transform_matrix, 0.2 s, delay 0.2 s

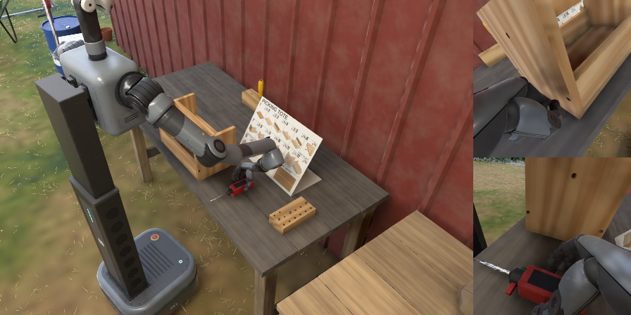R 400 -339 826, -44 8 -89, 21 98 -1, 66, tips 17 5 124, 27 88 125, 6 88 124, -16 88 121. L 382 270 834, -15 -20 -97, -82 57 1, 0, tips 38 -64 102, 25 -42 64, 6 -41 65, -13 -38 59. Base. Camera -481 -1200 2048, 53 54 -66, 70 -71 -1
right matrix: -0.872 0.207 -0.444 0.400 0.190 0.978 0.083 -0.339 0.452 -0.012 -0.892 0.826; gripper: 0.066; thumb: 0.017 0.005 0.124; index: 0.027 0.088 0.125; middle: 0.006 0.088 0.124; ring: -0.016 0.088 0.121
left matrix: -0.549 -0.822 -0.151 0.382 -0.797 0.570 -0.202 0.270 0.252 0.009 -0.968 0.834; gripper: 0.000; thumb: 0.038 -0.064 0.102; index: 0.025 -0.042 0.064; middle: 0.006 -0.041 0.065; ring: -0.013 -0.038 0.059
base: 0.000 0.000 0.000

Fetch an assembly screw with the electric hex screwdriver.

right matrix: -0.873 0.207 -0.443 0.399 0.191 0.978 0.081 -0.338 0.450 -0.014 -0.893 0.810; index: 0.028 0.087 0.125; ring: -0.017 0.088 0.121
left matrix: -0.549 -0.822 -0.151 0.382 -0.797 0.570 -0.202 0.270 0.253 0.009 -0.968 0.834; gripper: 0.001; thumb: 0.037 -0.064 0.101; middle: 0.006 -0.041 0.064
